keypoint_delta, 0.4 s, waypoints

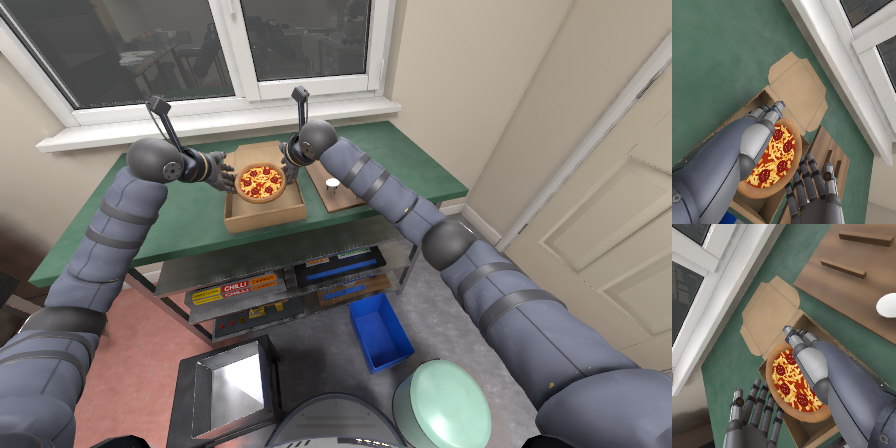R -197 301 512, -96 28 8, 24 62 75, 30, tips 55 104 75, 27 143 97, 5 154 102, -17 142 100, -40 122 85. L -214 300 506, 76 28 59, 61 -62 -49, 29, tips 56 -104 74, 27 -144 96, 4 -153 102, -18 -146 96, -40 -123 85. Base. Head 0 46. Camera 443, 0 72 70, 100 0 0

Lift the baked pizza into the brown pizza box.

R498534502501502501499498493t500501500i500500500m499500500r500501499l500498502 L501535503504495494500503498t500500500i500500500m500500500r500501501l501501500 B500500500
